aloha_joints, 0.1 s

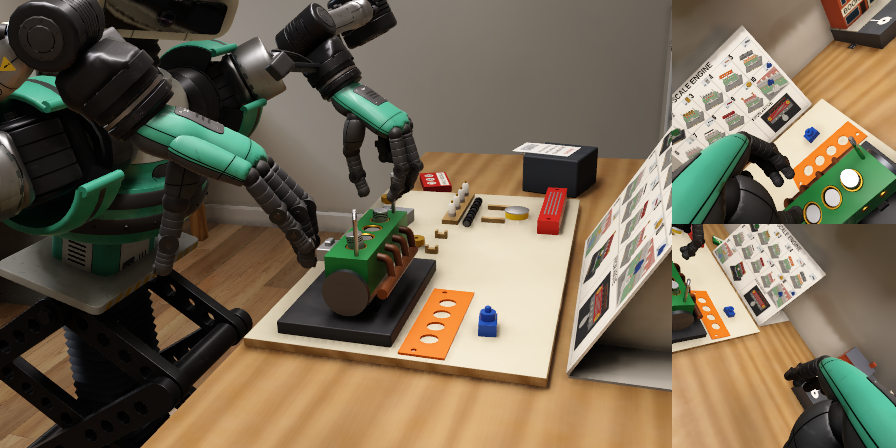R joints 122 93 -76 107 108 -83 -12, 459 -398 1027, 0 1 -100, 87 50 1, 96, tips 15 -12 123, 21 106 124, 4 106 125, -13 107 122, -28 104 102. L joints 132 27 -93 117 79 -84 85, 466 -25 972, -1 0 -100, -99 11 1, 29, tips 16 -25 125, 24 -69 125, 6 -69 125, -10 -40 66, -21 -39 59. Torso joints 141. Base. Camera 759 -907 1256, -35 87 -34, 93 36 -6
[2.305, 0.478, -1.619, 2.040, 1.379, -1.463, 1.481, 0.30, 0.016, -0.025, 0.125, 0.024, -0.069, 0.125, 0.006, -0.069, 0.125, -0.010, -0.040, 0.066, -0.021, -0.039, 0.059, 2.132, 1.629, -1.324, 1.871, 1.877, -1.451, -0.209, 1.00, 0.015, -0.012, 0.123, 0.021, 0.106, 0.124, 0.004, 0.106, 0.125, -0.013, 0.107, 0.122, -0.028, 0.104, 0.102, 0.141, 0.000, 0.000, 0.000]

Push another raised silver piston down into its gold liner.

[2.259, 0.608, -1.630, 2.116, 1.340, -1.379, 1.337, 0.30, 0.015, -0.025, 0.125, 0.024, -0.069, 0.125, 0.006, -0.069, 0.125, -0.010, -0.040, 0.066, -0.021, -0.039, 0.059, 2.131, 1.631, -1.325, 1.869, 1.877, -1.450, -0.212, 1.00, 0.015, -0.012, 0.123, 0.021, 0.106, 0.124, 0.004, 0.106, 0.125, -0.013, 0.107, 0.122, -0.028, 0.104, 0.102, 0.141, 0.000, 0.000, 0.000]
